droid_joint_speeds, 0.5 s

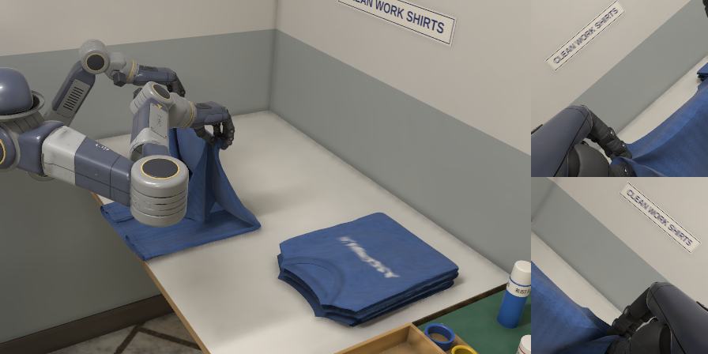R joints 51 85 -87 116 33 -61 65, 541 -121 1062, 42 9 -90, 88 19 43, 0, tips 15 38 124, 21 53 126, 5 51 127, -12 47 122, -28 49 109. L joints -6 32 -9 117 0 -87 5, 534 90 1063, 42 -8 -90, -89 18 -43, 0, tips 16 -38 124, 20 -52 126, 7 -52 126, -13 -47 122, -28 -49 109. Torso joints 578. Base. Camera -110 -1289 1692, 49 73 -47, 85 -53 7

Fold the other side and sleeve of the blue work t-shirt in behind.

[0.01, 0.00, 0.01, 0.03, 0.00, -0.01, 0.01, 1.00, 0.000, 0.000, 0.000, 0.000, 0.000, 0.000, 0.000, 0.000, 0.000, 0.000, 0.000, 0.000, 0.000, 0.000, 0.000, 0.00, 0.00, 0.00, 0.03, -0.01, -0.02, 0.00, 1.00, 0.000, 0.000, 0.000, 0.000, 0.000, 0.000, 0.000, 0.000, 0.000, 0.000, 0.000, 0.000, 0.000, 0.000, 0.000, 0.000, 0.003, 0.000, 0.000]
